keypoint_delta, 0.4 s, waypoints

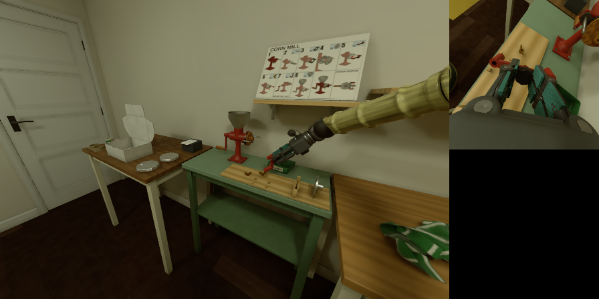R 262 297 673, -64 71 30, 34 -9 94, 29. Camera 1285, 0 36 93, 100 0 0

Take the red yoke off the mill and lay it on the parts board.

R465486485591554487568560433
